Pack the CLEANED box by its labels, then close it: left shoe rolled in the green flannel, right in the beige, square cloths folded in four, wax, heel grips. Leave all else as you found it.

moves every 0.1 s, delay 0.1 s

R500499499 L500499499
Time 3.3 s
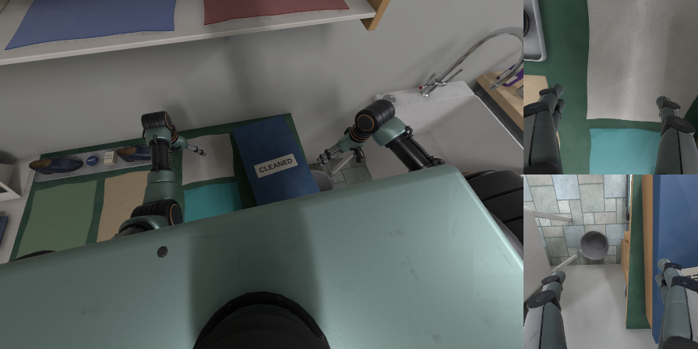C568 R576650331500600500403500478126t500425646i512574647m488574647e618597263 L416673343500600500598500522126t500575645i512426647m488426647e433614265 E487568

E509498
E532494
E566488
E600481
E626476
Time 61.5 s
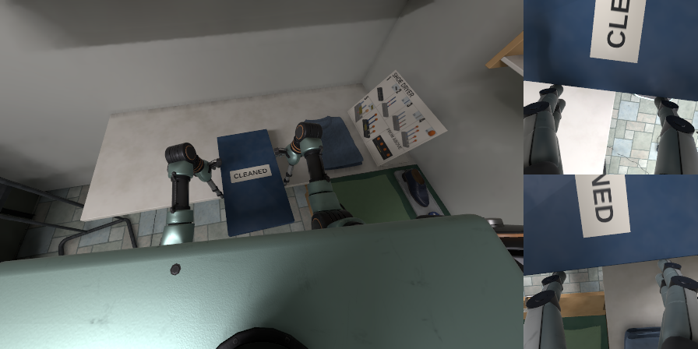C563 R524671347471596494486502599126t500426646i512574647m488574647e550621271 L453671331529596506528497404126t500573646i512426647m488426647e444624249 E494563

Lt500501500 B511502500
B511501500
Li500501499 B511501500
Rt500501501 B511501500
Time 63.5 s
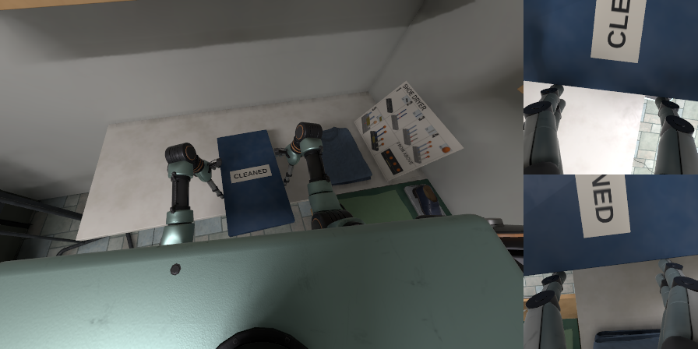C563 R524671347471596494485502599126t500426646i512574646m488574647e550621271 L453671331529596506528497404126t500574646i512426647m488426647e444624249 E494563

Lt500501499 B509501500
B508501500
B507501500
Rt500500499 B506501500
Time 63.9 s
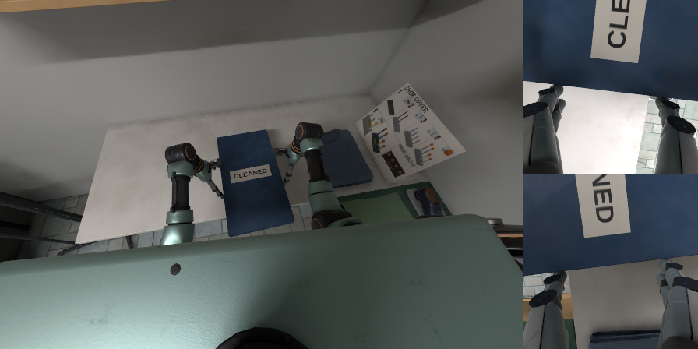C563 R524671347471596494485502599126t500427647i512574646m488574647e550621271 L453671331529596506528497404126t500574645i512426646m488426647e444624249 E494563

Rt500499499 B506501500
Lt500500501 B506501500
Lt500499501 B505501500
Rt500499500 B504501500
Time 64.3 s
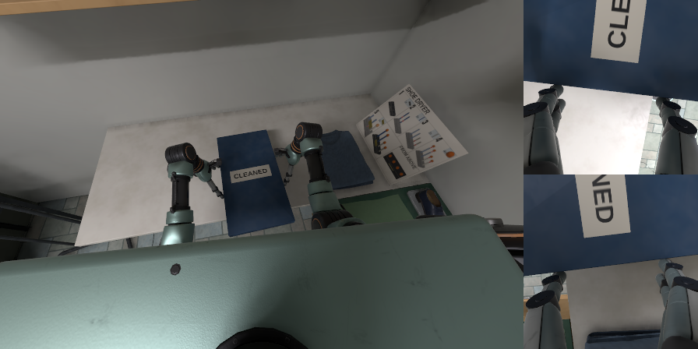C563 R524671347471596494485502599126t500426646i512574646m488574647e550621271 L453671331529596506528497404126t500575645i512426646m488426647e444624249 E494563

B503500500
B503500500
Li500500501
Ri500500501 B502500500
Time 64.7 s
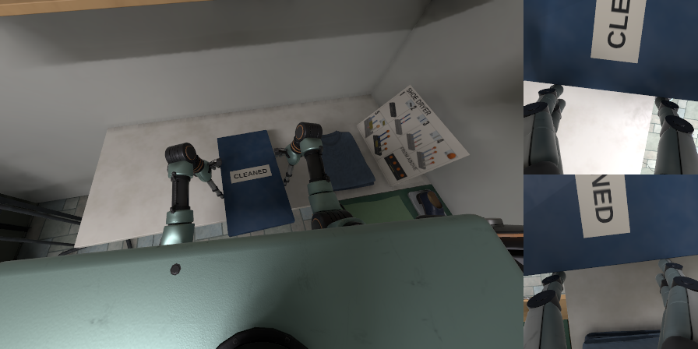C563 R524671347471596494485502599126t500426646i512574646m488574647e550621271 L453671331529596506528497404126t500574646i512426646m488426647e445624249 E494563

Lt500501500
B503501500
Ri500499500 Lt500501499 B512502500
B527504500
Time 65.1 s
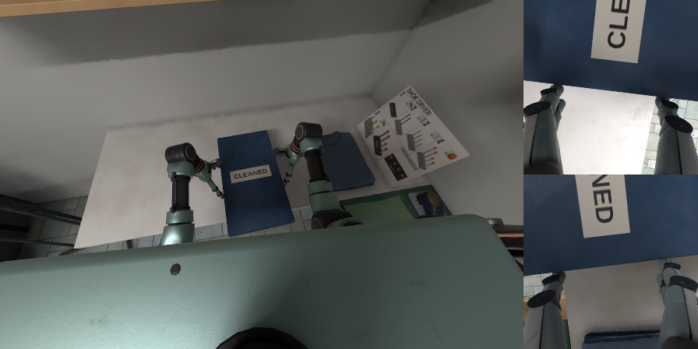C563 R524671347471596494486502599126t500426646i512574647m488574647e550621271 L453671331529596506528497404126t500574646i512426647m488426647e444624249 E494563

Lt500501499 B537505500
Li500500499 B538506500
Ri500500499 B528504500
Rt500499499 B514502500
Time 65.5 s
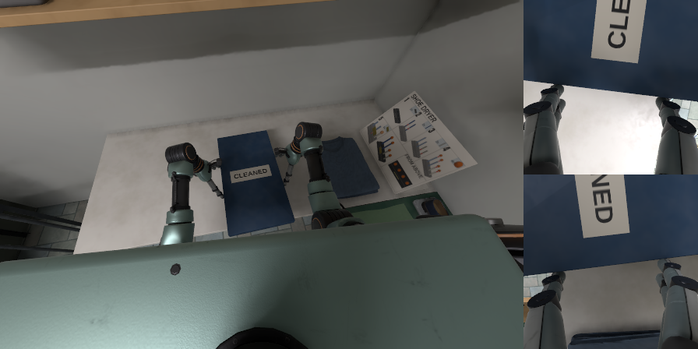C563 R524671347471596494486502599126t500425646i512573647m488574647e550620272 L453671332529596506528497404126t500574645i512426647m488426647e444624249 E494563

Ri500501499
Li500499500
Ri500501500
Lt500500501
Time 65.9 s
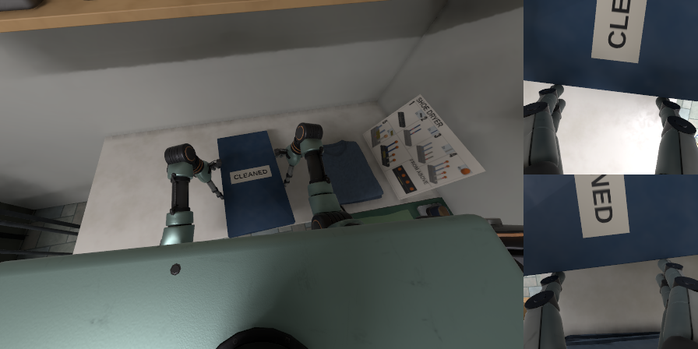C563 R524671346471596494486502599126t500425645i512573646m488574647e550621270 L453671330529596506528497404126t500575645i512426646m488426647e445624248 E494563

Rt500501501
Lt500499501
Rt500501501 Lt500499500
hold
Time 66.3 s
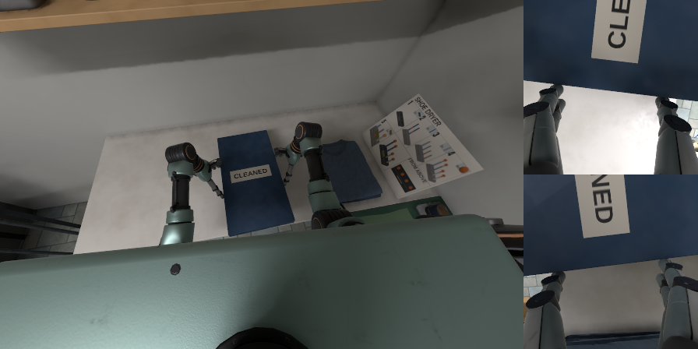C563 R524671347471596493486503599126t500426646i512574646m488574647e550620271 L453671331529596505528497404126t500574646i512426647m488426647e444624249 E494563

Lt500501499
hold
Lt500502499
R500500502i500500501
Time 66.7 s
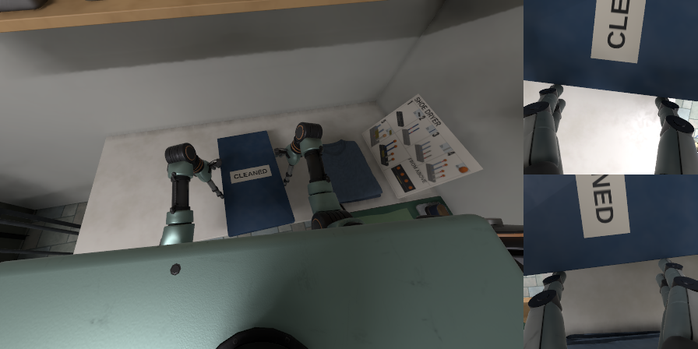C563 R524671347471596494485502599126t500426646i512574646m488574647e550621272 L453671331529596506528497404126t500574646i512426647m488426647e444624250 E494563

hold
Rt500499499 L500499499
Ri500499500
Lt500501499
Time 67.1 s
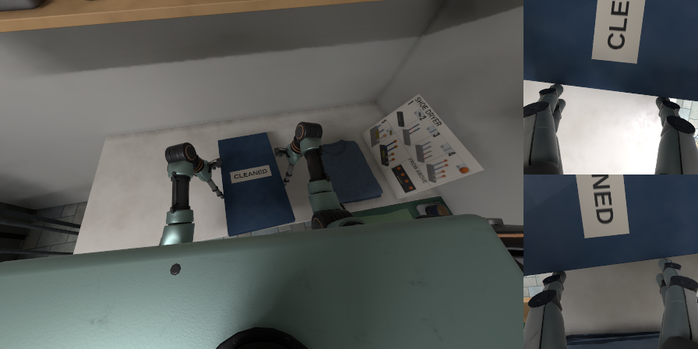C563 R524671347471596494485502599126t500426646i512575647m488574647e550620271 L453671331529596506528497404126t500575646i512426647m488426647e444624249 E494563

hold
hold
Lt500500501
hold
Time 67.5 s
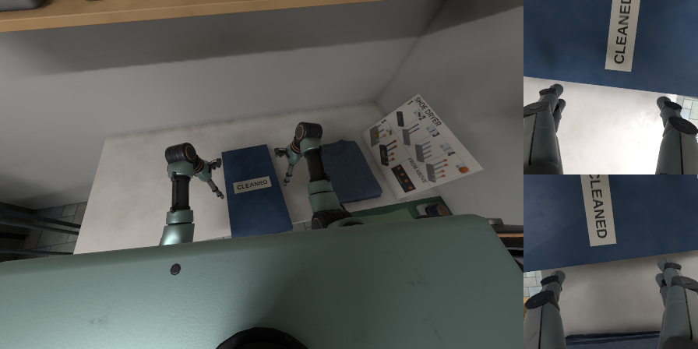C563 R524671347471596494486502599126t500425645i512574647m488574647e550621272 L453671331529596506528497404126t500576645i512426647m488426647e444624249 E494563

hold
R500500498 L500500499t500499500
R500503498 L500503499
R500507499 L500507499
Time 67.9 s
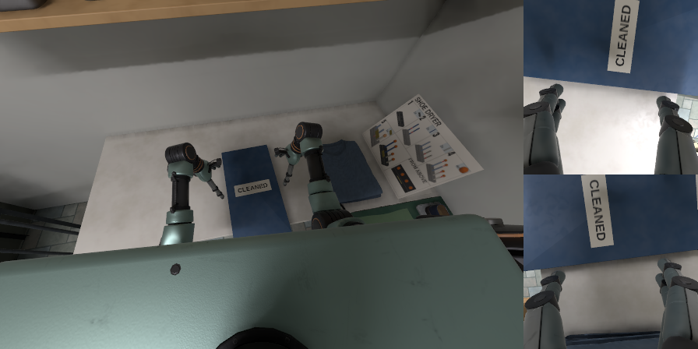C563 R524671347471596494486502599126t500425645i512574647m488574647e550621271 L453671331529596506528497404126t500575646i512426647m488426647e444624249 E494563

R500511499 L500510499
R500514499 L500514499
R501516499 L500517499
R501517499 L500518499
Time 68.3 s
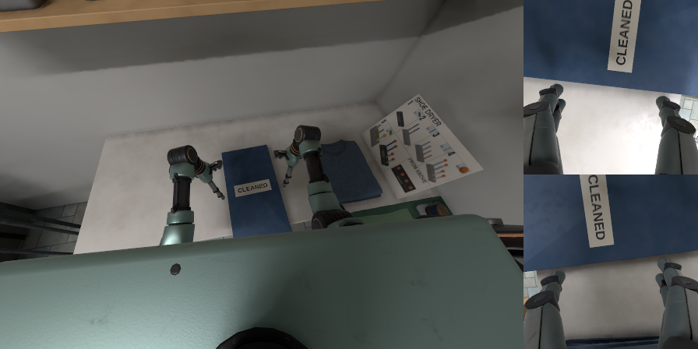C563 R524676347471596494486502599126t500425645i512574647m488574647e550621271 L453675331529596505528497404126t500575645i512426647m488426647e444624249 E494563

R500518499 L500518499
R500519499 L500519498
R500519499 L500519499
R501519499 L500519499
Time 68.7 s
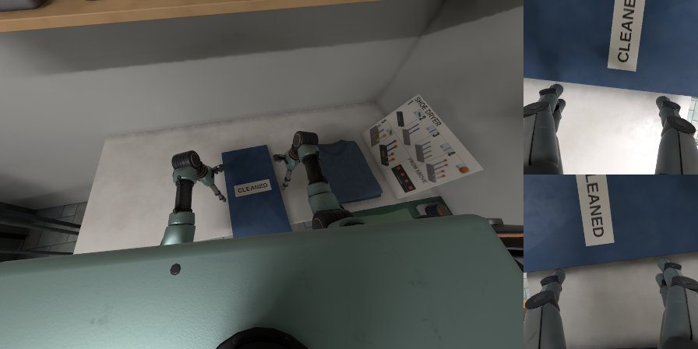C563 R524683347471596494486502599126t500425645i512574647m488574647e551621272 L453683331529596505528497404126t500575645i512426647m488426647e444624249 E494563

R500518499 L500518500
R500517499 L500517499
R500515499 L500514499
R501511500 L500511499
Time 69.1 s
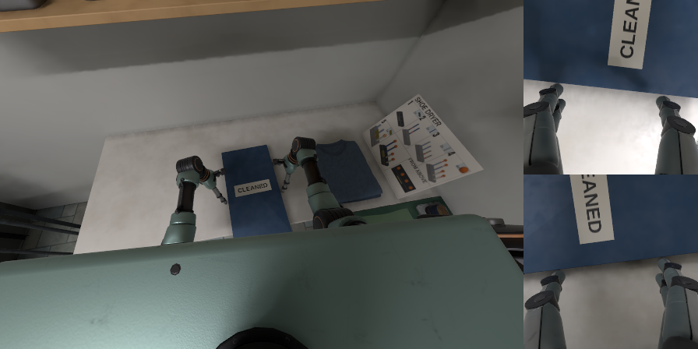C563 R524691347471596493485503599126t500425645i512574647m488574647e551620273 L453691331529596505528497404126t500575645i512426647m488426647e443624249 E494563

R500508499 L500508499
R500504499 L500504499
L500501499
hold
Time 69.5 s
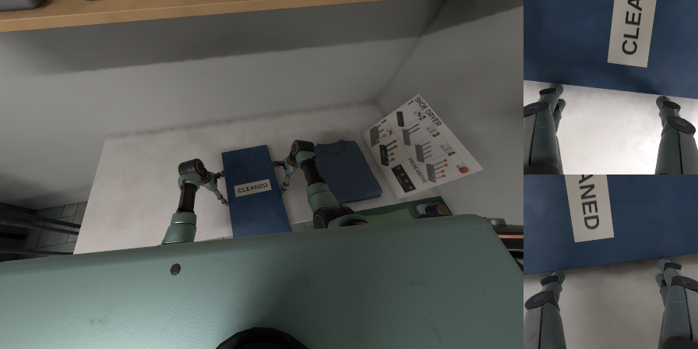C563 R524695347471596494486502599126t500425645i512574647m488574647e551620274 L453695331529596505528497404126t500575645i512426647m488426647e443624250 E494563

hold
Rt500501500m500499500 L500498499t500499500i500501500m500501500
R502495499t500506500i500495500m500495500 L498494499t500495500i500505500m500505500
R505489499 L496489499t500495500m500505500
R508482499500500499500t500505500m500496500 L493482499500501501500t500495500i500505500m500505500
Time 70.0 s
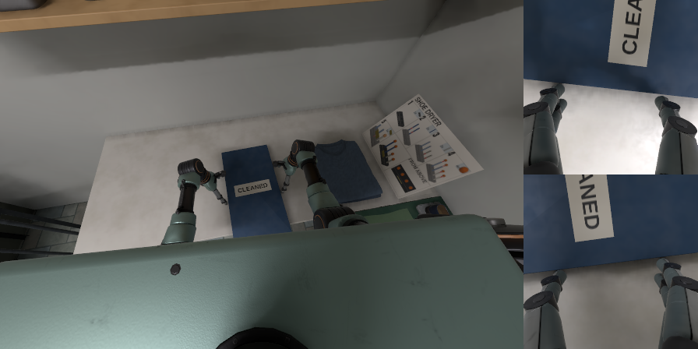C563 R525694347471596494486502599125t500429645i512571647m488570647e551620273 L453694331529596506528497404125t500572646i512429647m488429647e443624250 E494563

R510476499500500498500t500503500i500496499m500496499 L491477498500501502500t500496500i500504500m500504500
R512470498501500496500t500502501i500498500m500498500 L490471499500502504500t500497501i500502501m500502501
R514466496501501495500t500512503i500491502m500491502 L490466499499504506500t500489503i500509502m500509502
R513464494501501493500t500502501i500498501m500497501 L492463500499505508500t500499500i500502500m500502500
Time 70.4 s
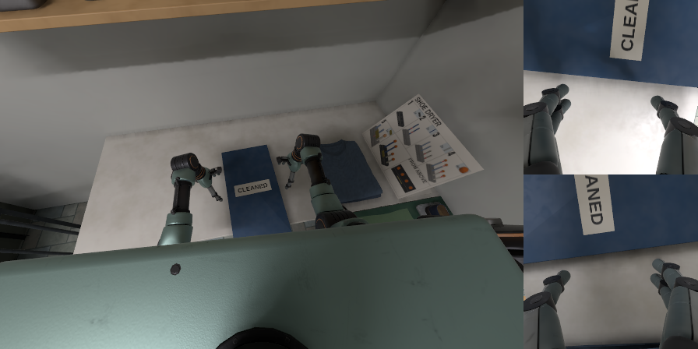C563 R529684347475597495486502599116t500433646i512566647m488566647e553621271 L449684331525597505526498404116t500567646i512433647m488434647e442624249 E494563

R513463494502501490500t500508501i500492501m500492501 L494462501499506509500t500491502i500508501m500508501
R512463493502501489500t500497499i500501499m500501499 L496463502499506510500t500502499i500499499m500499499
R511464493502502489500t500495498i500504498m500504498 L495464503499507511500t500504499i500496499m500496499
R510468494501502491500t500494498i500505499m500506499 L496468502498506510500t500506498
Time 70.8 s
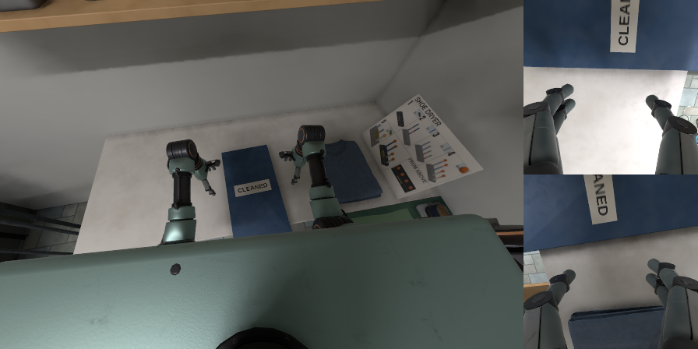C563 R535669345488599498488500599105t500438647i512561648m488560648e551622267 L446669332513599503518500402105t500561647i512439648m488439648e446623251 E494563

R508472494501501492500 L497471501499505509500
R507478495501500493500 L498478500499504507500
R504485496500500495500 L498486499499503504500
R502492498500501497500 L499493500
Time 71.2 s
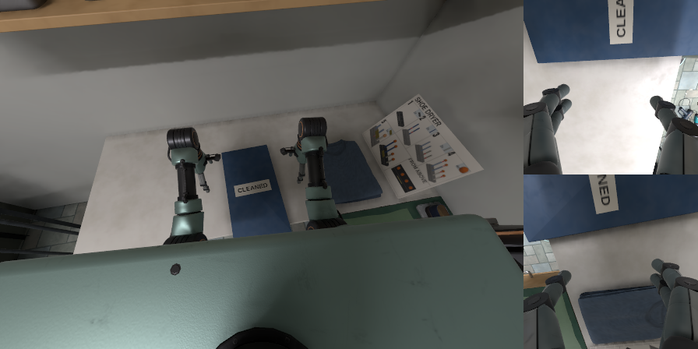C563 R538659343498600500489500599115t500434645i512565647m488566647e546622266 L444659332502600500511500401114t500566646i512435647m488435647e452622255 E494563

L500497500500500501500
R500499499
hold
hold
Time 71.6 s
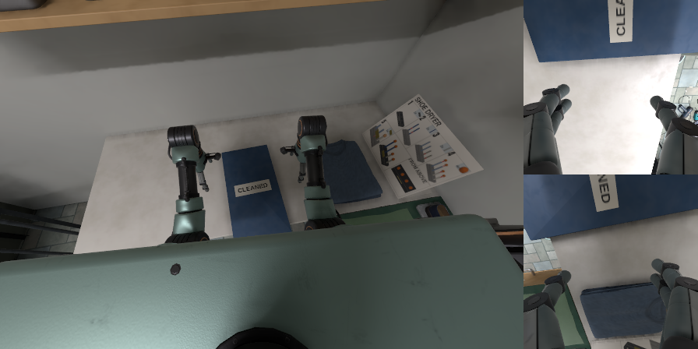C563 R538658342500600500490500600115t500434645i512565647m488566647e545621266 L444658333500600500511500401114t500566646i512435647m488435647e453621256 E494563

B501499496
B501499490
B501497482
B501496475
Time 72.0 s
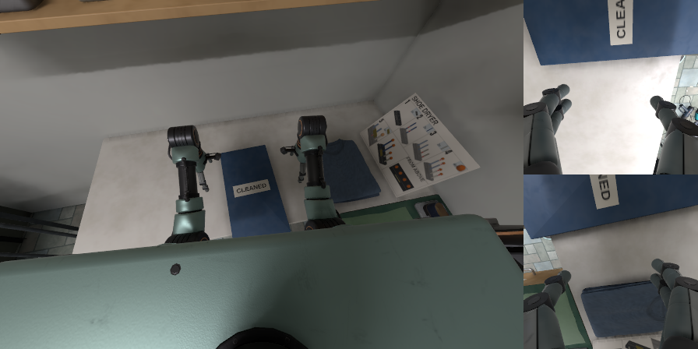C563 R539658342500600500490500600115t500434645i512565647m488566647e545621267 L444658333500600500511500401114t500566646i512435647m488435647e453621256 E494563

B501494467
B501494460
B502493453
B502492446
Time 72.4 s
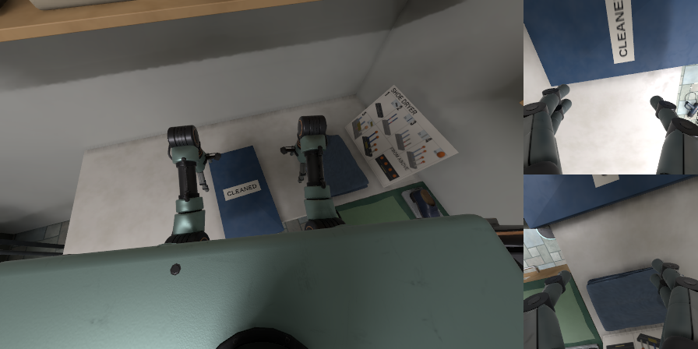C563 R539658342500600500490500600115t500434645i512565647m488566647e544621267 L444658333500600500511500401114t500566646i512435647m488435647e452621255 E494563

B502490440
B502490435
B503489431
B502488426
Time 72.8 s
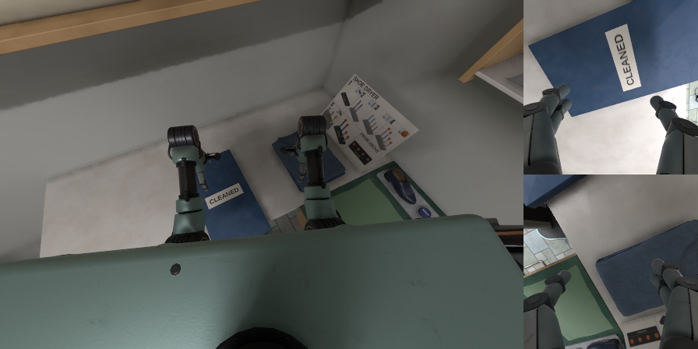C563 R539658342500600500490500600115t500434645i512565647m488566647e543621267 L444658333500600500511500401114t500566646i512435647m488435647e452621255 E494563

B502487422
B502487417
B503487416
B503486413
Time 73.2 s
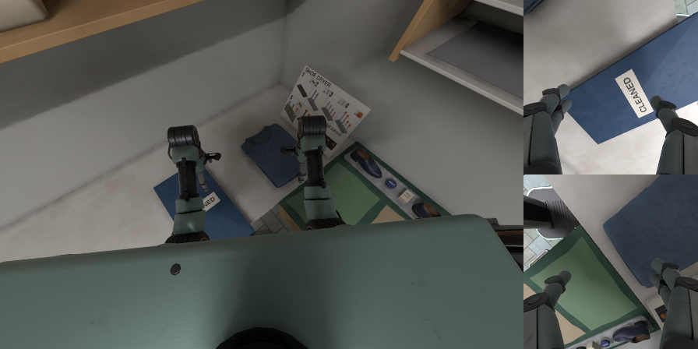C563 R538658342500600500490500600115t500434645i512565647m488566647e543621267 L444658333500600500511500401114t500566646i512434647m488435647e451621254 E494563

B503486411
L500499499 B503486410
B503486410
B503486411
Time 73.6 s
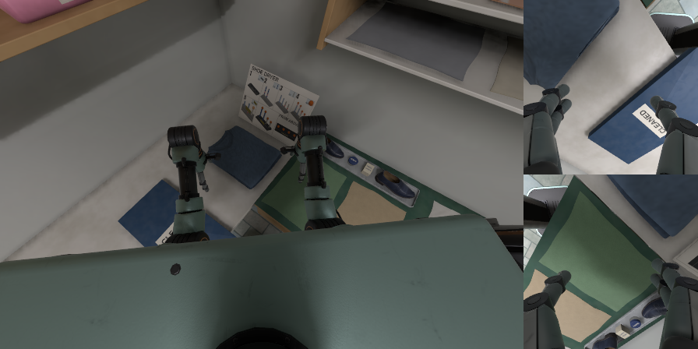C563 R539658342500600500490500600115t500434645i512565647m488566647e543621267 L444658333500600500511500401114t500566646i512434647m488435647e451621254 E494563

B502486413
B502486413
B502487418
B503487419
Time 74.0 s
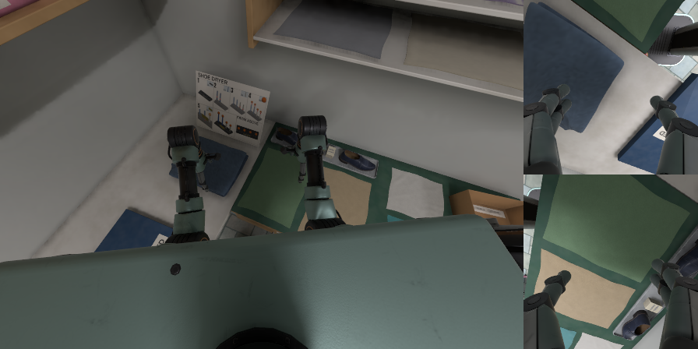C563 R538658342500600500490500600115t500434645i512565647m488566647e543621267 L444658333500600500511500401114t500566646i512434647m488435647e451621254 E494563

B503488424
B503489428
B502490434
B502491439
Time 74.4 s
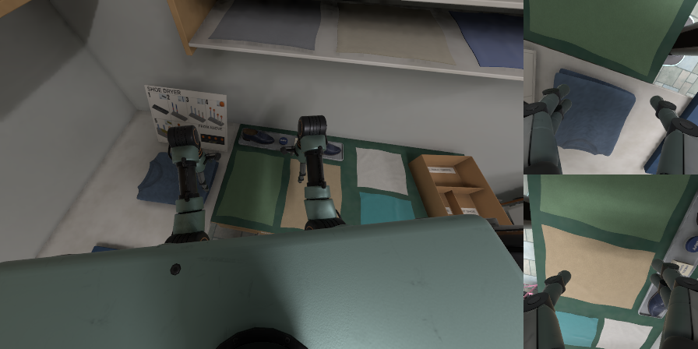C563 R538658342500600500490500600115t500434645i512565647m488566647e543621267 L444658333500600500511500401114t500566646i512434647m488435647e451621255 E494563

B502491443
B502492451
B501493457
B501494464
